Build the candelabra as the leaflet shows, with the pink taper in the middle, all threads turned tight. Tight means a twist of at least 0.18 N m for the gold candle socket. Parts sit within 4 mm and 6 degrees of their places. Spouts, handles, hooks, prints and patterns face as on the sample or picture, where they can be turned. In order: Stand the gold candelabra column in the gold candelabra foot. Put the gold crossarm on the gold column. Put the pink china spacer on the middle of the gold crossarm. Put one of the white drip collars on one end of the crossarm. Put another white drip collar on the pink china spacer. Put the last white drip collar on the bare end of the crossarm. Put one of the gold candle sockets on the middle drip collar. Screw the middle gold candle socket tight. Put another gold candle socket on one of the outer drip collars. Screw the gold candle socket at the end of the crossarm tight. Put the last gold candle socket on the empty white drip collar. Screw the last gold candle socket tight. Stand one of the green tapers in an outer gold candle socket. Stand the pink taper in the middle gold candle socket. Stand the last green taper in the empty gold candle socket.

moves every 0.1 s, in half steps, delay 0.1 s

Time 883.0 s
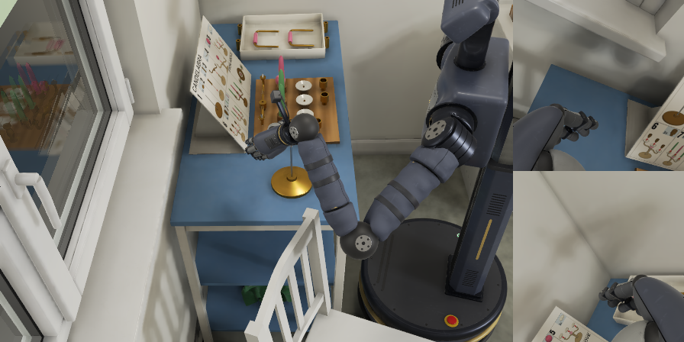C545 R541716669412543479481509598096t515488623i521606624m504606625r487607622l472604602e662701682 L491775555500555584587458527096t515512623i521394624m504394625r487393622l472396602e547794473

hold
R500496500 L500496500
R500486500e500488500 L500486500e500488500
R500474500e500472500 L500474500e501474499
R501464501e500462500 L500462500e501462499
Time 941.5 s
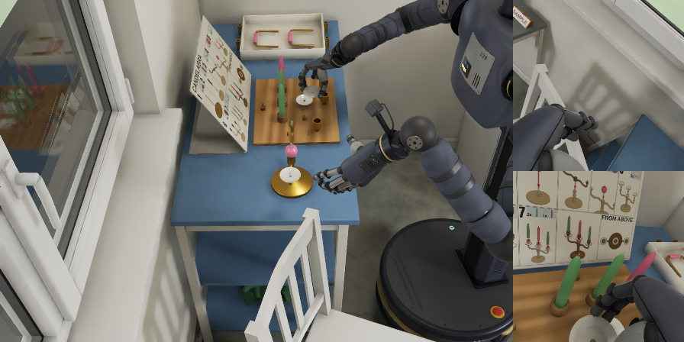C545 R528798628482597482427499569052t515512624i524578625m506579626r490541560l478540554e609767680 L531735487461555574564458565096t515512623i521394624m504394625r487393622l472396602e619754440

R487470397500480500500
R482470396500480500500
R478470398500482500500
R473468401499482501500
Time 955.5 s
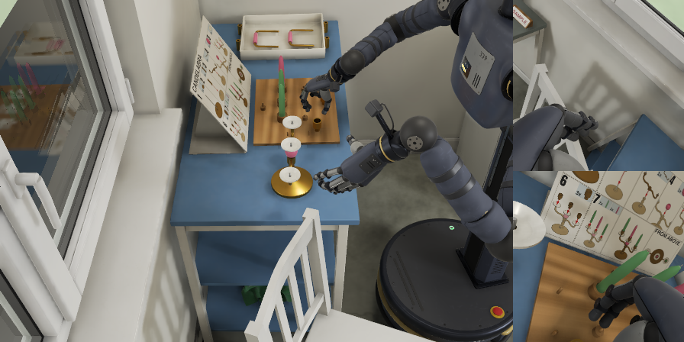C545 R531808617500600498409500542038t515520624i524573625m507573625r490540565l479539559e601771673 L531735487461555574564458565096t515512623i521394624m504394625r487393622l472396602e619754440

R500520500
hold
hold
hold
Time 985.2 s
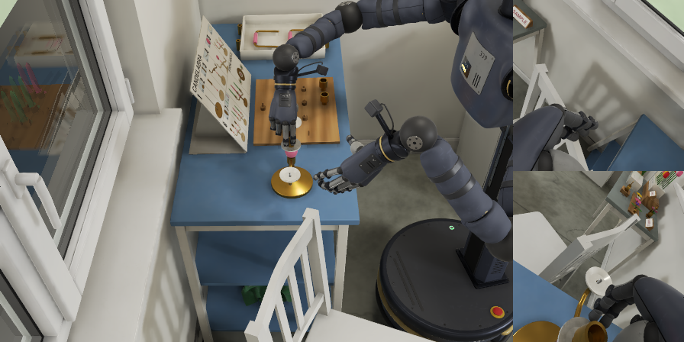C545 R508784561500600501499501400035t515522624i524571625m507572625r490540566l478539559e556742645 L531735487461555574564458565096t515512623i521394624m504394625r487393622l472396602e619754440

R501500499499392501500i500501500e467468399
R501500499499398501500t500505500i500497500m500496500
R500498500501410501500
R501498501501438501500m500496500
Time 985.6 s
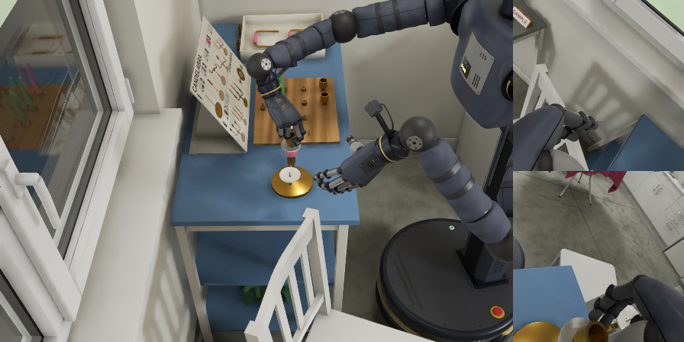C545 R508784561500600499570499428034t515523624i524571625m507572625r490540566l478539559e549737624 L531735487461555574564458565096t515512623i521394624m504394625r487393622l472396602e619754440

Rt500504500i500497500m500496500
R500502503501512501500t500499500i500497500m500496500
R500502503503542500500i500497501m500496501e502510549
R499502501500572500500i500501500m500498500
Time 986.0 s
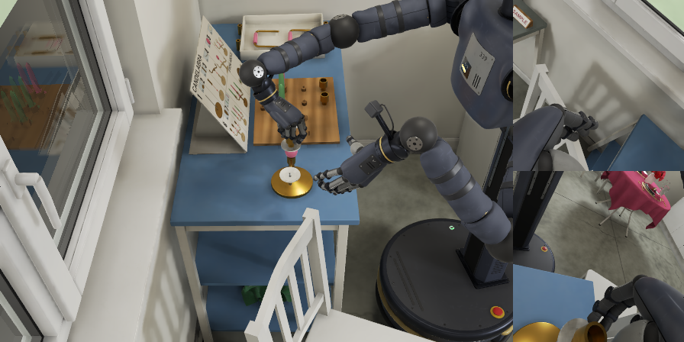C545 R508784561500600499586500449026t515526625i524568625m507567625r490540566l478539559e549735616 L531735486461554574564458565096t515512623i521394624m504394625r487393622l472396602e619754440

R499500501500596500500t500506499i499500500r500500499
R499500504500606500500t501511498i499498499m499497498r500500497l501501498e527524615
R500498503499606501500t501513497i499495499m499496498
R501498501499602501500t502510498m500495498r500500497l501501497
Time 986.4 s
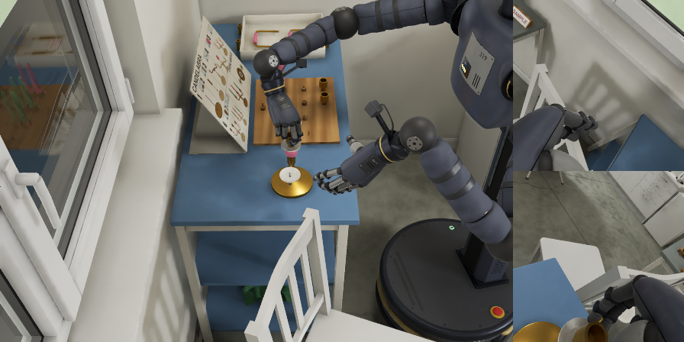C545 R508784561500600501535501406024t514527624i523568625m506565625r490540565l479539559e552740637 L531735487461554574564458565096t515512623i521394624m504394625r487393622l472396602e619754440

R501498499497594500500t502510498i500493499m500494498r500500497
R501498499497590500500r500500497l500500498e520504541
R503498497499590501500m500495498r500500497l500500498e518524522
R501498499499590501500t503511497i499495498r500500497l500500498
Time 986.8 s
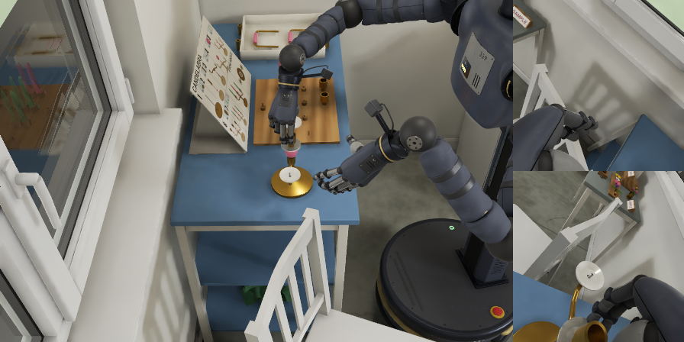C545 R508784561501600501465501407022t514528624i524567626m506564625r490540561l479540556e557741651 L531735487461555574564458565096t515512623i521394624m504394625r487393622l472396602e619754440

R501498499500594500500
R501498496500600500500t504511497r500501497l500501498
R501498496501606501500
R500498494501608501500
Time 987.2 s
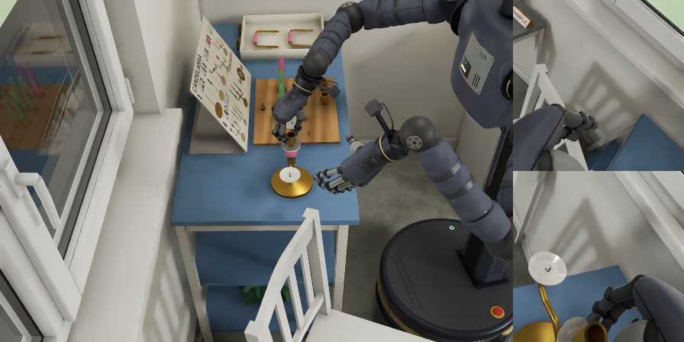C545 R508784562501600500412501452022t513527624i524566625m506564625r490540558l479540553e558746648 L531735487461555574564458565096t515512623i521394624m504394625r487393622l472396602e619754440

R500498494501602501500t502506499i499498500m500498500
R498498496501592501500t500501500i500501500m500501500r500499501l500499501
R498498496501566501500t501499500i500502500m500502500
R500498497501532501500t502498500i500503500m500503500
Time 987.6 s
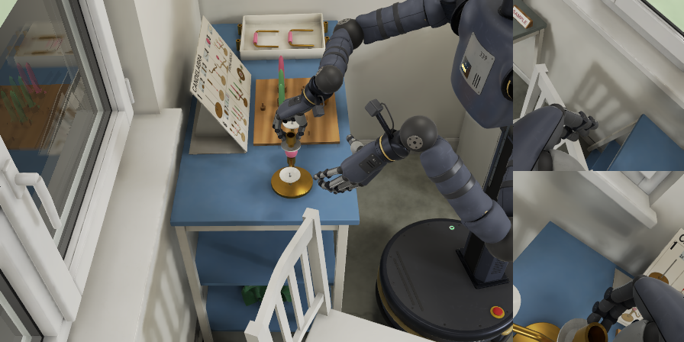C545 R508784562501600499403501524024t512526624i523566625m506564625r490541557l478541552e555750632 L532735487461555574564458565096t515512623i521394624m504394625r487393622l472396602e619754440

R499498499500494500500t502497500i500504500m500503500
R499500501501460499500t501497500m500503500
R500500503501430499500e505482563
R501500501500408500500m500503500r500500501l500500501
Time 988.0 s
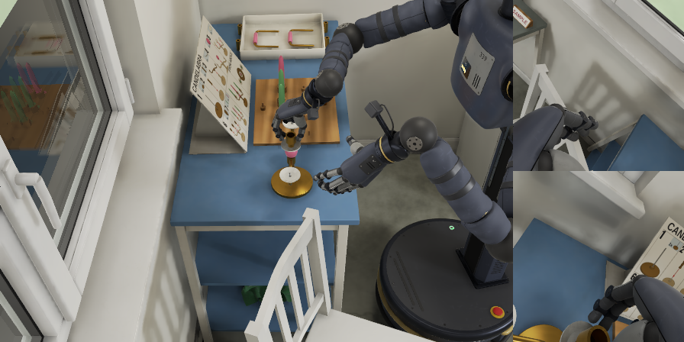C545 R508784561500600500403500524031t513523624i524570625m506568625r490540558l478540553e555751631 L531735486461554574564458565096t515512623i521394624m504394625r487393622l472396602e619754440

R501500501500396500500t501499500r500500502l500500503
R501500501500390500500i500501500m500502500r500501504
R500498500499394501500t501500500r500500504l500500503e510468555
R499498501497404500500t501500500m500501500r500499503l500500503
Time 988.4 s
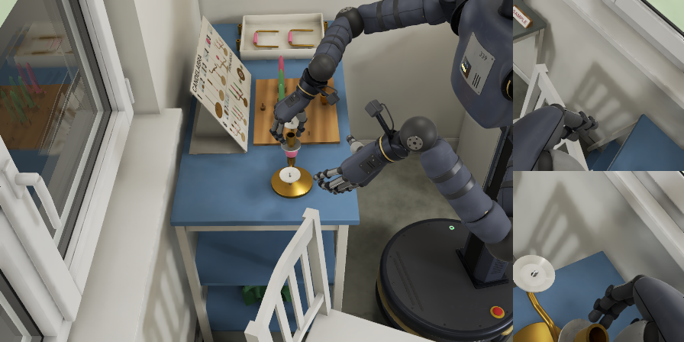C545 R509784561501600501412501452034t514522624i524571625m506571625r491540560l478540556e558746647 L531735487461554574564458565096t515512623i521394624m504394625r487393622l472396602e619754440

R499500501499410499500r500499503
R500500500499412499500
R499498499497412500500r499501502l501499501
R497500500499410501500
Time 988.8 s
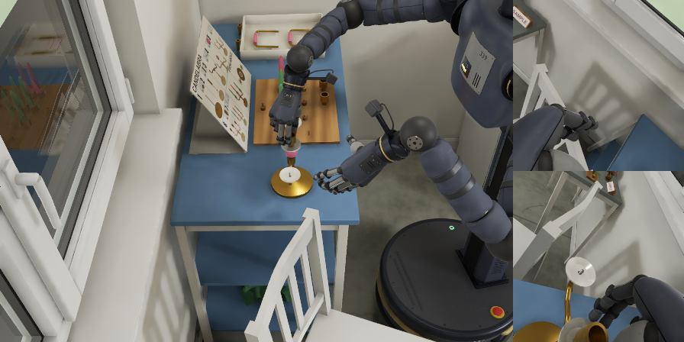C545 R509784561500600501455501410035t515522624i524572625m506572625r491539564l478540558e558742650 L531735487461555574564458565096t515512623i521394624m504394625r487393622l472396602e619754440

R500500500500402500500
R501500499500396500500
R500500497500392500500
R500500497500396500500t500505500i500497500m500495500
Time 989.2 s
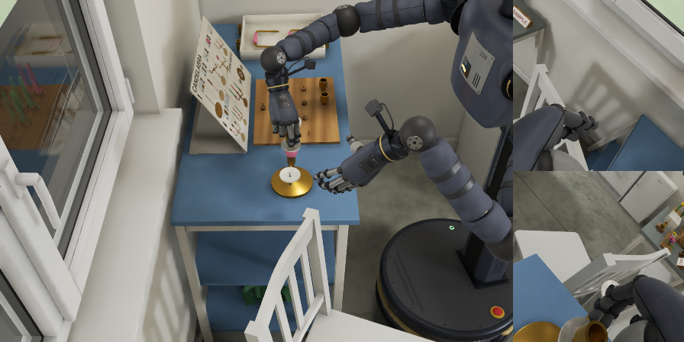C545 R508784561500600500533500406035t515522624i524572625m506572625r490540566l479539559e553741637 L531735487461555574564458565096t515512623i521394624m504394625r487393622l472396602e619754440

R501498499500408500500
R501500501501432501500i500497500m500495500
R501500501501466501500t500504500i500497500m500495500
R500500503501502501500t500499500i500497500m500495500
